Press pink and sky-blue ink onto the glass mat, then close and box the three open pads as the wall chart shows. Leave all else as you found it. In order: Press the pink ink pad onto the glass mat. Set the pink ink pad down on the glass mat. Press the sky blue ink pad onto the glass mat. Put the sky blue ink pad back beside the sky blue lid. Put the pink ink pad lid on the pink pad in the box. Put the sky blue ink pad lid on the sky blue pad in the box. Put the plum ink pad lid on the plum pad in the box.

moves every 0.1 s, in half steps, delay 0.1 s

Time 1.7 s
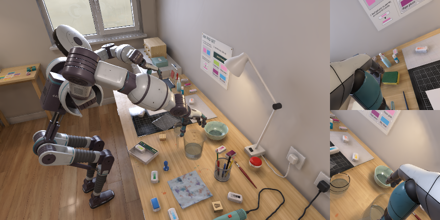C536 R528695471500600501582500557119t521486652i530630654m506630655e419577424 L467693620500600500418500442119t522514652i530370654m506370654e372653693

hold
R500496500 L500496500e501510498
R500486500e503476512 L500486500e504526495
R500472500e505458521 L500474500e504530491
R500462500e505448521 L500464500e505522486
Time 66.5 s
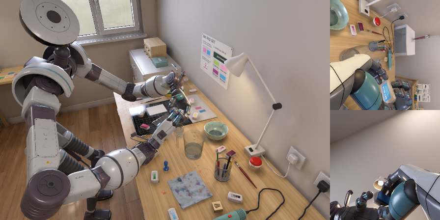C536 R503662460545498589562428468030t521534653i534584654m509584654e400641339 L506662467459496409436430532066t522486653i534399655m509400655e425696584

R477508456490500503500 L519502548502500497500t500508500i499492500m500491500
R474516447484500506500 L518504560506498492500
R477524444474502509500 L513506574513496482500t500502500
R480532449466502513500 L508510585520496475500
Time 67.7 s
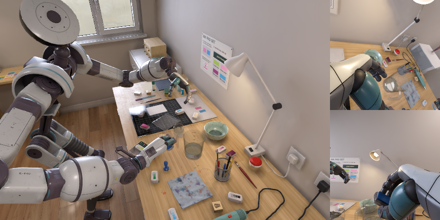C536 R491683427540560569577437510030t521534653i534584654m509584654e372612329 L511670517476549416409458502085t521495653i533390655m509389655e414685618

R480542446466500517500 L503512591530496479500
R481544444466500517500 L503514591531496481500
R481546444464500519500e474480499 L504514594533496482500
R482546443466500520500 L504514594533496485500
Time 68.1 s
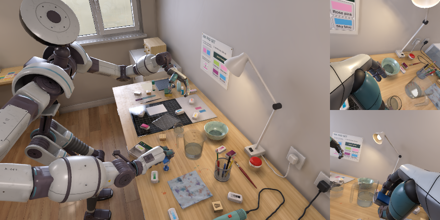C536 R487694414532580550584451524030t521534653i534584654m509584654e366605328 L512674537488570429404473490085t521495653i533390655m509389655e407679631

R482546443466500520500 L504516597535496486500
R480550442466500520500 L504516597535494489500e469460549
R482548440468500521500e493498500 L505516600534494490500
R482550440466500523500e500506500 L505516600536494491500
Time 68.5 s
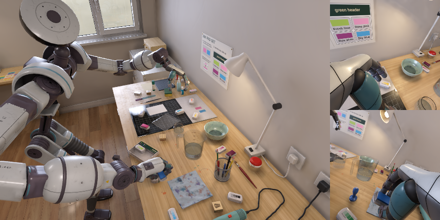C536 R482705401520594528589471534030t521534653i534584654m509584654e364602328 L513678559497586449403486481085t521495653i533390655m509389655e400671642

R482552443468500524500t502511498 L506518598536494494500
R484554444469500522500 L508516599535494496500
R487560453476500517500 L506520601533494499500
R492562467482500512500 L508520599532492501500
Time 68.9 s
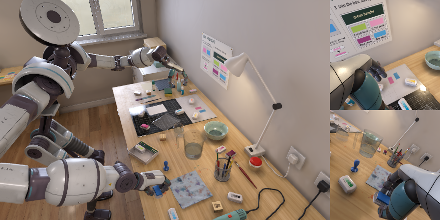C536 R478717387504600506592494538029t522534653i534584655m509585654e365604328 L513682582502596473403495475085t521495653i533390655m509389655e394664649

R494562484490500507500 L508518599530492502500
R499556494 L508518595529492504500e490472517
R500544500 L506514573525492503500
R500530500 L502510548518496503500
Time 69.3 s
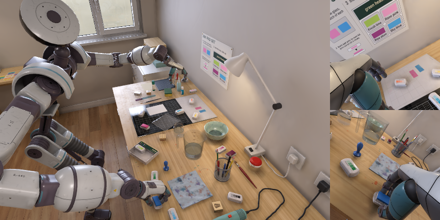C536 R477730384500600500592500539029t522534653i534584655m509585654e370609328 L515686604501600494405499469085t521495653i533390655m509389655e391659653

R500516500 L501506523509498501500
hold
L501500498
hold
Rt501508498i500496499m499497500
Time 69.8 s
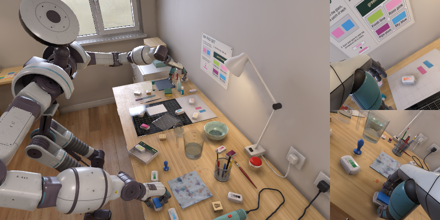C536 R477732384500600500592500538029t522534653i534583654m509584654e371611328 L514687609500600500406500467085t521495653i533390655m509389655e390657654

R500502500t500503500i500499500m500499500
R500498500t500499500i500501500m500501500
R500498500
Ri500501500m500501500
Rt500499500i500501500m500501500
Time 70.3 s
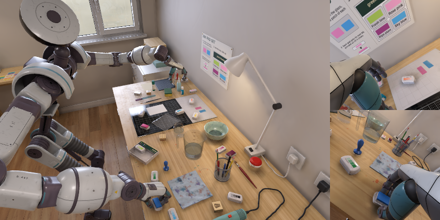C536 R477732384500600500592500539032t522532653i534584654m509585654e371611328 L515687609500600500406500467085t521495653i533390655m509389655e390658654

Rt500497500i500503500m500503500
Rt500493500i500506500m500506500
Rt500494500
Ri500503500m500502500
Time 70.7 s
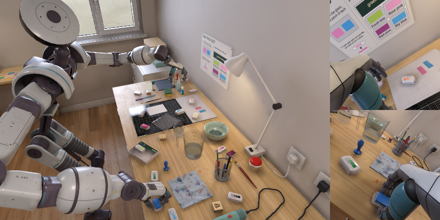C536 R477732384500600500592500539039t522529653i534588654m509588654e371611328 L515687609500600500406500467085t521495653i533390655m509389655e390657654

Rt500499500 L502502504t500498500m500502500
L514510518t500495500i500503500m500505500
L530518534
L547528554t500496500i500504500m500504500
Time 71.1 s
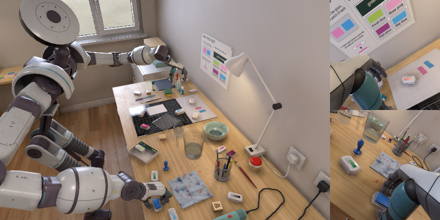C536 R477732384500600500592500539045t521525653i534591655m509591654e371611328 L516688610500600500406500467082t521493653i533390655m509391655e390658654

L560534568t500501500i500499500m500500499
R500500500 L565536574t500495500i500502500m500503499
L565536574t500499500i501500500m500501500
L563540573i500499500
